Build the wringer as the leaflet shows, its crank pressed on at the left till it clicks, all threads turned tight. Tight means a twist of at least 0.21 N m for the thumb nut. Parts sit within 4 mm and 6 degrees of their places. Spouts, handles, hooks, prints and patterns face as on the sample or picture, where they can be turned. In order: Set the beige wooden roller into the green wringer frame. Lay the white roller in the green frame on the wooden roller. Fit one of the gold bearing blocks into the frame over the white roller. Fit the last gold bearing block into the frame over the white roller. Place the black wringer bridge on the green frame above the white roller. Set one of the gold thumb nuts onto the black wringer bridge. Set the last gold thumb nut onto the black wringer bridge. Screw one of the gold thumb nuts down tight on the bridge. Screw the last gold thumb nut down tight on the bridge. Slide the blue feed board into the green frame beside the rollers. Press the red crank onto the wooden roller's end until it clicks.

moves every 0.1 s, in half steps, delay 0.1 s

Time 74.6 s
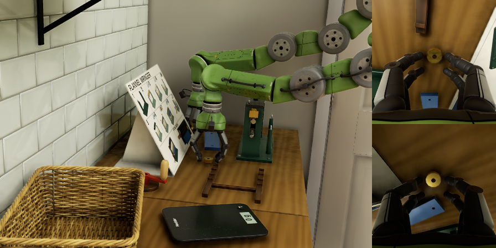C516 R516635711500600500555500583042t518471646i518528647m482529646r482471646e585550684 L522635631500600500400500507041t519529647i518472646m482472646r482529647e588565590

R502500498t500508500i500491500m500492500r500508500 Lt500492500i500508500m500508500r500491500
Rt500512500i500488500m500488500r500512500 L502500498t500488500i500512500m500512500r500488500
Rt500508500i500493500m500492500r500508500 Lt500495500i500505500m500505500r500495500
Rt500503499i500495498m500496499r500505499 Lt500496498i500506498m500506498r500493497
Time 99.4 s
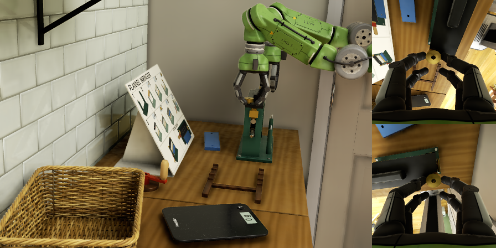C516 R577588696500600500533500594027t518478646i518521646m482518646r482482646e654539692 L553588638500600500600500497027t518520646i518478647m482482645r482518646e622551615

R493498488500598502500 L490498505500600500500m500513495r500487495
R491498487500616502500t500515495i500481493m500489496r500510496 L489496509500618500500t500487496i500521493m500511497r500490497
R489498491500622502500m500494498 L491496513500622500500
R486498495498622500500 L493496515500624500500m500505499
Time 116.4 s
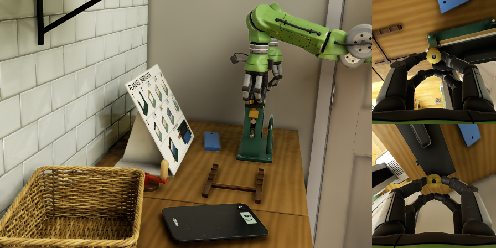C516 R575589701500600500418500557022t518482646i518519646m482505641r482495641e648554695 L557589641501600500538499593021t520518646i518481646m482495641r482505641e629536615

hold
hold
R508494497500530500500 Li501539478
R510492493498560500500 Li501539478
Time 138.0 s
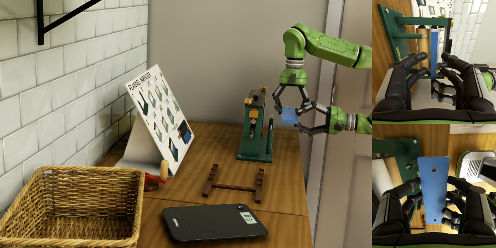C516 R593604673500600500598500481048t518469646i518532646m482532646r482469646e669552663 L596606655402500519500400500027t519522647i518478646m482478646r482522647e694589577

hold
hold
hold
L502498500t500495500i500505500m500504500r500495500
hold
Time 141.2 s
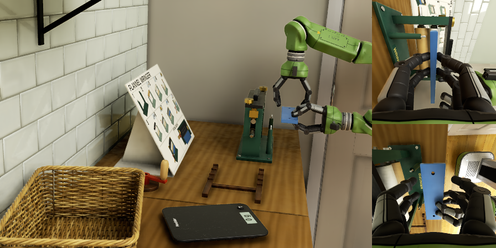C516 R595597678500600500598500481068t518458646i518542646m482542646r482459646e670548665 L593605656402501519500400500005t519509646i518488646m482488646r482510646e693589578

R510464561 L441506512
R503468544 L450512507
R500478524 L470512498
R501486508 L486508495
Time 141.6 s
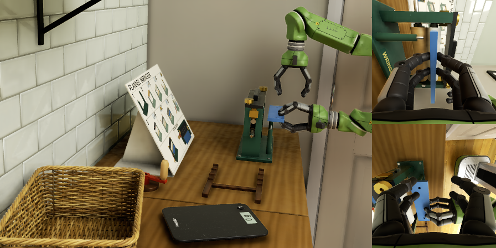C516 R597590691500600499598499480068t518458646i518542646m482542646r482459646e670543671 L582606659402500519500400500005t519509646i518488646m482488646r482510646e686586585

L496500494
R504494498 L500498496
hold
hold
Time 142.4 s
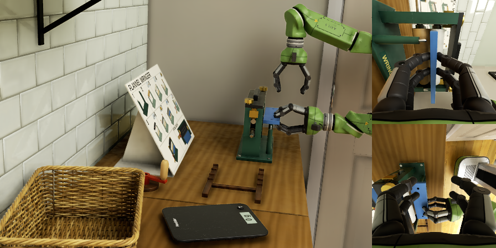C516 R597589693501600499598499480068t518458646i518542646m482542646r482459646e669542672 L580608659402501519499400500005t519509646i518488646m482488646r482510646e685586586

hold
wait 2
R504498496 L502498496
hold
hold
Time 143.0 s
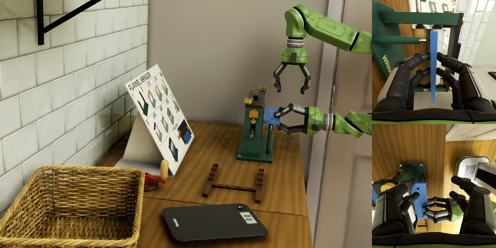C516 R597589693501600499598499480068t518458646i518542646m482542646r482459646e669542672 L580608658402501519499400500005t519509646i518488646m482488646r482510646e685586585

hold
L502500498500498502500
L500502498500496504500
L500506498
L500508498500498502500
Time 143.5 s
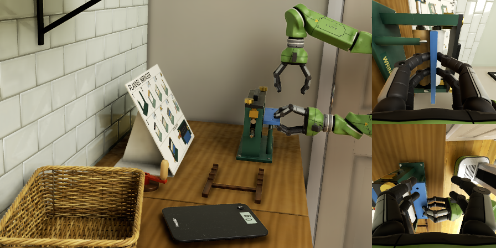C516 R597588693501600499598499480068t518458646i518542646m482542646r482459646e669542672 L580608658402499518501400501005t519509646i518488646m482488646r482510646e684586586

L502512498
L504514498
L504516498
L502514498
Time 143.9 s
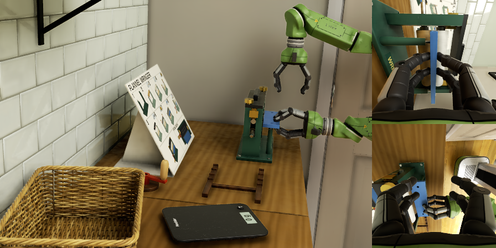C516 R597588693501600499598499480068t518458646i518542646m482542646r482459646e669542672 L580611658401499517502400501005t519509646i518488646m482488646r482510646e684585588

L502510498
hold
hold
hold
R506488506500490500500t500506500i500494500m500494500r500506500 L502498498t500486493i500520491m500520490r500480490
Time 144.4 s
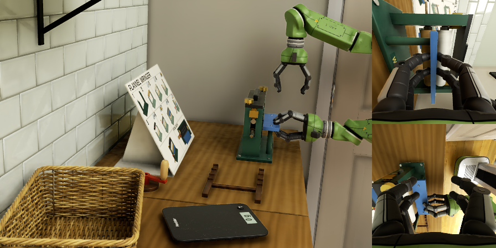C516 R597589693501600499598499480068t518458646i518542646m482542646r482459646e669542672 L580613658401499517502400501005t519509646i518488646m482488646r482510646e683585589

R509480515500478500500t500511500i500489500m500489500r500511500 L502500498t500501500i500501500m500501500r500499500
R514470525500464500500t500512500i500488500m500488500r500512500 Li500499500m500499500r500501500
R516462531500450500500t500503500i500497500m500497500r500503500 Lt500501500i500499500m500499500r500501500
R519456537498436500500t500508499i500488498m500488498r500511498 Lt500501499i500499499m500499499r500501499
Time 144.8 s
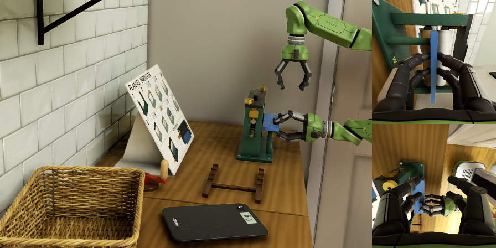C516 R598585696501600499600499495050t518468646i518534647m482533646r482467646e670539673 L580613658401499517502400500009t519512647i518486646m482487646r482512647e683585589

R521454541498428500500t500502500i500498500m500498500r500502500e499468522 L504498496t500502499i500498499m500498499r500502499
R519456539498432500500t500501500i500498500e497480522 L516498493t500510500i500491500m500491500r500509500
R516460533500442500500t500511497i500485496m500485496r500515496 L530498492t500511501i500490501m500490501r500510501
R514468525500460500500t500501500i500499500m500499500r500501500 L539496489t500508501i500493501m500493501
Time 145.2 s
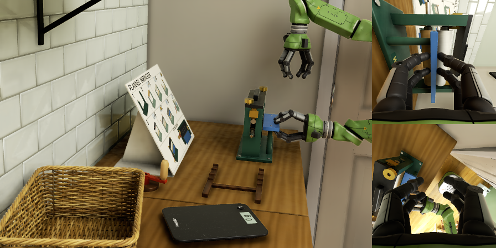C516 R602576704501600498591500541040t518472646i518528646m482528646r482472646e671533677 L581614658401499517501400501016t519515646i518483646m482484645r482515646e683585588

R513478515500476500500t500508498i500488497m500488497r500511497 L541492483t500503500i500498500
R508488505500488500500t500495501i500507502m500507502r500493502 L532474474
Rt500496501r500494502 L522454464
L507428453
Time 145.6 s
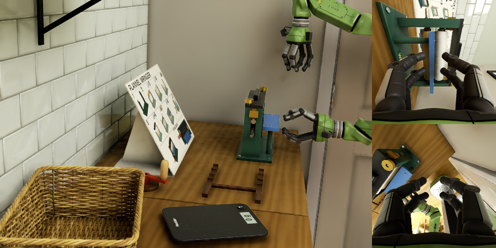C516 R604572709501600498580500560025t518478645i518520644m482520644r482480644e672528679 L588611655402499517501400501030t519523647i518477646m482477646r482522647e689587582

Rt500498501i500503501 L494408448
Re492512503 L487396449e510504475
R502498498 L483394453e510504473
L481406459e505500484
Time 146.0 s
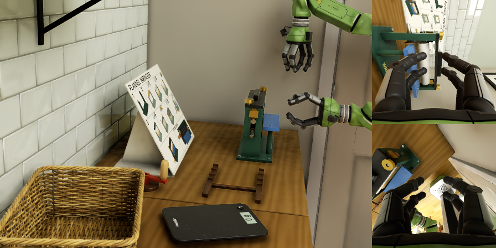C516 R604572709501600498580500560038t518473646i518527647m482527646r482473646e671529679 L588594645402499517501400501030t519523647i518477646m482477646r482523647e694589572

L482422465e499494492
L486446473
L491470479
L495484488
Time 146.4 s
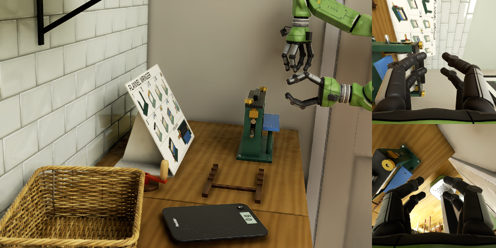C516 R604572709501600498580500560038t518473647i518527647m482527646r482473647e671530679 L584578638402499518501400501030t519523647i518477646m482477646r482523647e695588569

hold
hold
hold
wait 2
L502500498
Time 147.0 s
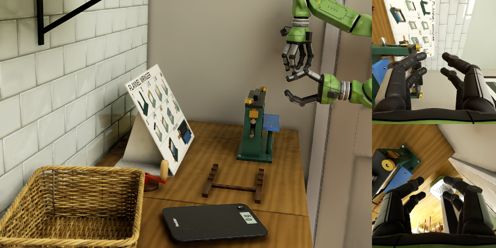C516 R604572709501600498580500560038t518473647i518527647m482527646r482473647e671530679 L583576637402499517501400501030t519523647i518477646m482477646r482523647e695588569

hold
L502500498
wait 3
B504503504
B510507510
B519513517
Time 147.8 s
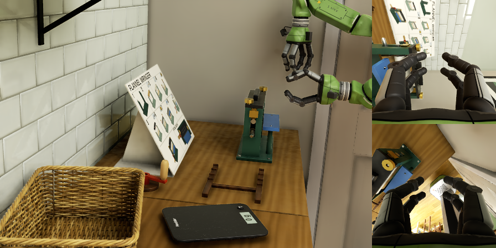C516 R603572708501600498580500560038t518473647i518527647m482527646r482473647e670530679 L583576637401498517502400501030t519523647i518477646m482477646r482523647e695588568

B526518524
B534524531
B539528537
B544531542
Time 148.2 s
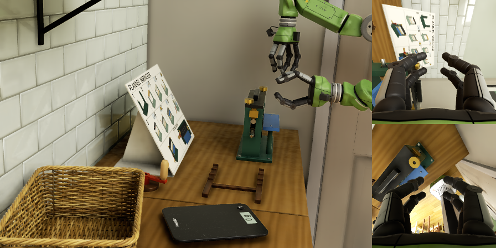C516 R586571695501600498576501565038t518473647i518527647m482527646r482473647e654530669 L570576622401498510502400501030t519523647i518477646m482477646r482523647e686588561

B548534545
B551537548
B553539550
B553539551
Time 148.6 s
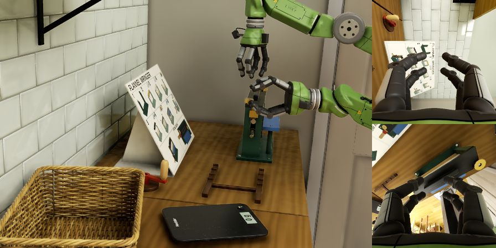C516 R553572664502600498567500574038t518473647i518527647m482527646r482473647e624530648 L546576590400499497501400501030t519523647i518477646m482477646r482523647e670588544

B553538550
B551537549
B549536547
B545533543
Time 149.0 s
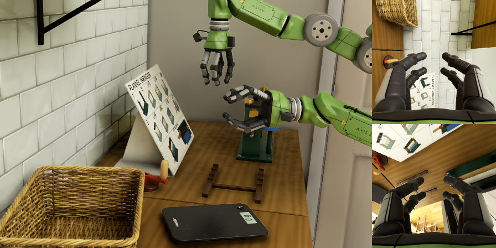C516 R521572624502600499555500583038t518473647i518527647m482527646r482473647e595530619 L526576550402499483501400501030t519523647i518477646m482477646r482523647e655588524

B540529538
B534524532
B528519526
B521514519
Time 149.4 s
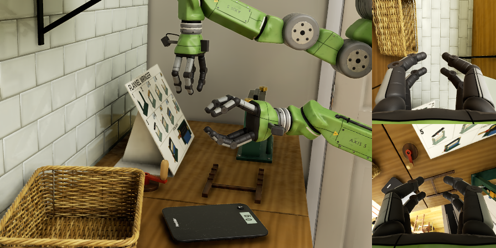C516 R501572590502600499545500589038t518473647i518527647m482527646r482473647e575530594 L514577516404499472501400501030t519523647i518477646m482477646r482523647e646588506

B513509512
B505504505
hold
hold
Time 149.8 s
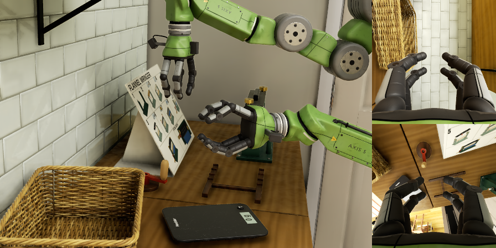C516 R495572577502600499542500591038t518473647i518527647m482527646r482473647e569530585 L511576505405499468501400501030t519523647i518477646m482477646r482523647e643588499

hold
hold
hold
hold
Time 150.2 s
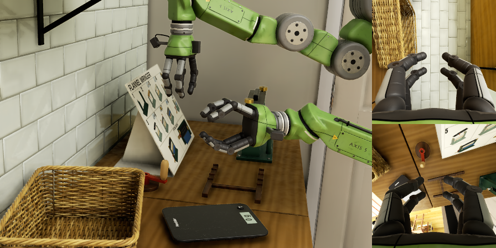C516 R496571579502600499542500591038t518473647i518527647m482527646r482473647e569530585 L512576506405498468501400501030t519523647i518477646m482477646r482523647e643588500

hold
hold
hold
hold
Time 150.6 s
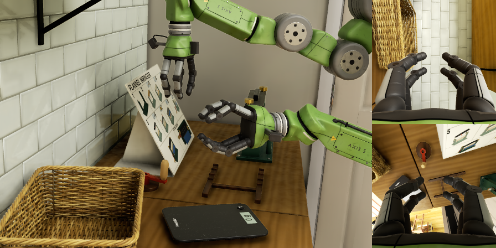C516 R495572578502600499542500591038t518473647i518527647m482527646r482473647e569530585 L511576505405499468501400501030t519523647i518477646m482477646r482523647e643588500

R496512496
R485532489
R475558484
R469578482
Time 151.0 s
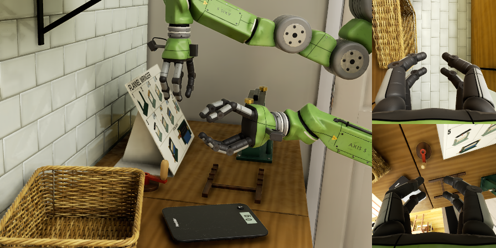C516 R494575578502600499542500591038t518473647i518527647m482527646r482473647e567532584 L512576506405499468501400501030t519523647i518477646m482477646r482523647e643588500

R463598482
R457610483
R455602485
R459582489
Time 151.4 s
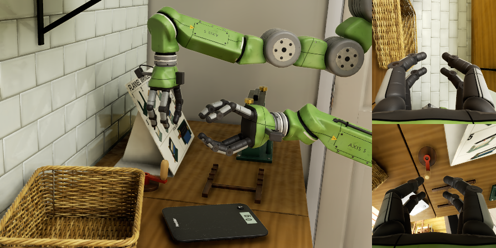C516 R486595574503600499542499591038t518473647i518527647m482527646r482473647e560541583 L511576506405499468501400501030t519523647i518477646m482477646r482523647e643588500

R473556492
R488534495
R498516498
R502506500
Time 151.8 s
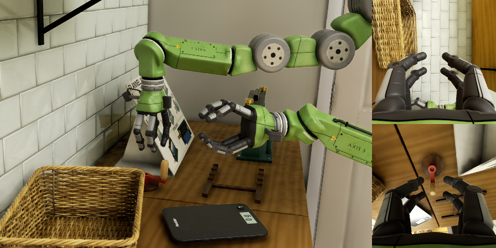C516 R479608573503600499542500591038t518473647i518527647m482527646r482473647e554544582 L511576506405499468501400501030t519523647i518477646m482477646r482523647e643588500

hold
hold
R502498498
hold
